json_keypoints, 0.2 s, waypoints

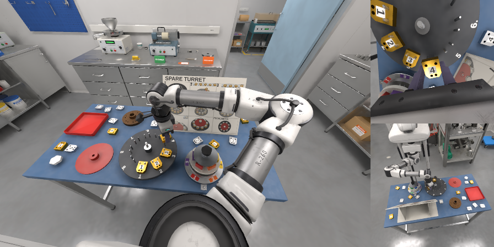R 591 151 94, 0 1 -100, 84 55 0, 38. Base. Head 8 46. Camera 250 11 551, 69 10 -72, 14 -99 0
{"arm": {"points": [591.5, 150.8, 214.3, 566.9, 135.7, 94.3, 615.4, 167.2, 94.4]}, "base": [0.0, 0.0, 0.000], "head": [0.143, 0.802]}

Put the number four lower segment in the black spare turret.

{"arm": {"points": [591.6, 151.6, 213.3, 571.0, 138.6, 93.4, 611.3, 164.3, 93.3]}, "base": [0.1, -0.1, 0.000]}
